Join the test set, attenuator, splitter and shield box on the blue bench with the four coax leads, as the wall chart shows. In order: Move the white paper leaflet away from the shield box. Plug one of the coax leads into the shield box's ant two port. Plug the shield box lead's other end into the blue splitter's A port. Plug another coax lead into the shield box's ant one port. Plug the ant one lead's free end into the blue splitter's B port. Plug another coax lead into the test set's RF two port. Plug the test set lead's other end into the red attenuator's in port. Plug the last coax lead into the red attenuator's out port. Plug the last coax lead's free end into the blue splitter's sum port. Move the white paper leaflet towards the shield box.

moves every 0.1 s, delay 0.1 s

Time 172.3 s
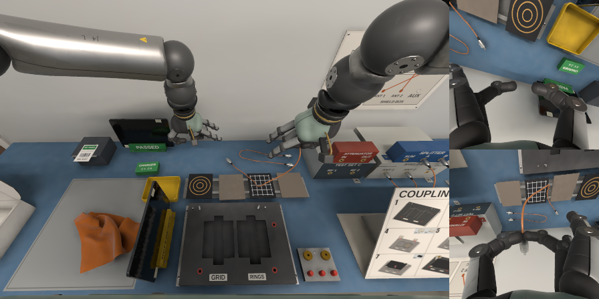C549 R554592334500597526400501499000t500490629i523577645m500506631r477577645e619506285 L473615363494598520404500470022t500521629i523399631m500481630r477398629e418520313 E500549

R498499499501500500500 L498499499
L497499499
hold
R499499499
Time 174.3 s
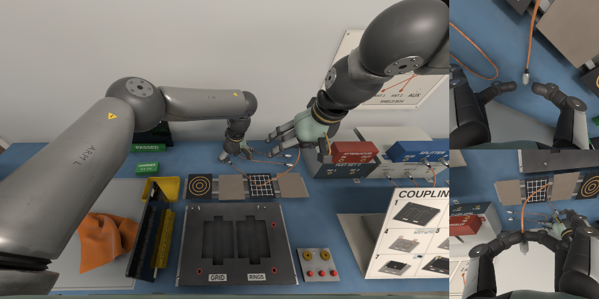C549 R553592334500596526400501499000t500490629i523577645m500506631r477577645e618506285 L510652373493599513420502440022t500521629i523399631m500481630r477398629e461549322 E500549

hold
hold
L499508499i500498498
L498516498500499500500t500496498i500499499m500505498r500502502
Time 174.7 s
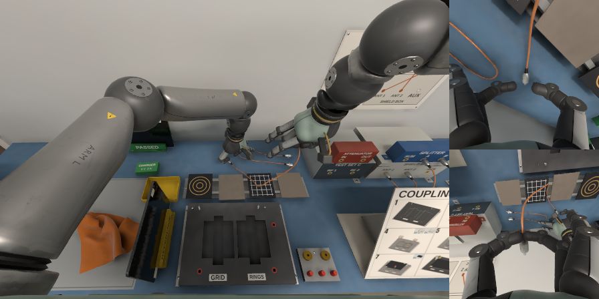C549 R553592334500596526400501499000t500490629i523577645m500506631r477577645e618506285 L510652373494599513420503440022t500521629i523399631m500481630r477398629e461550322 E500549

L498520498t500499500i500498498m500501500r500499500
L498517498500499500500t500497499i500498498m500504499r500500501
L498514498t500494497i500501500m500509496r500504503
L498509499t500499500i500497497m500501500r500500499
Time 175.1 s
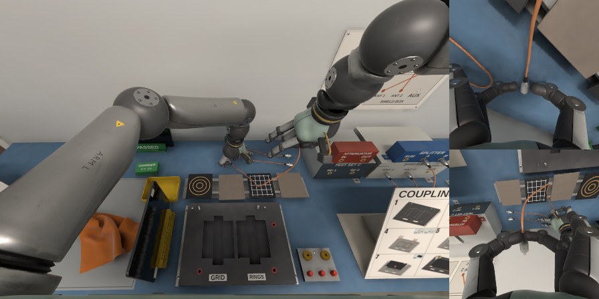C549 R553592334500596526400501499000t500490629i523577645m500506631r477577645e618506285 L510660372493599512421502439017t500519628i523400632m500484630r477398630e463556321 E500549

L499505499500500499500t500501501m500497502r500498498
Li500497498m500495503
Li500497497
hold
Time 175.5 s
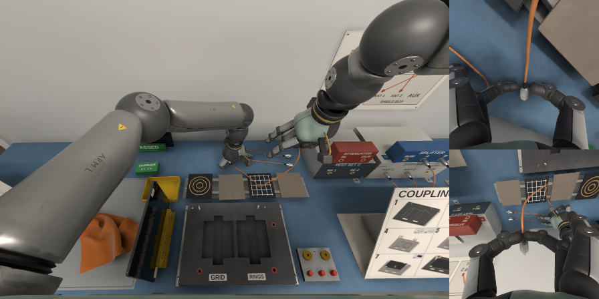C549 R553592335500596526400501499000t500490629i523577645m500506631r477577645e618506285 L510662373494599513421503439016t500518628i523401632m500484630r477398629e462557322 E500549

Li500497497
Li500497497
L498501499i500499499
hold
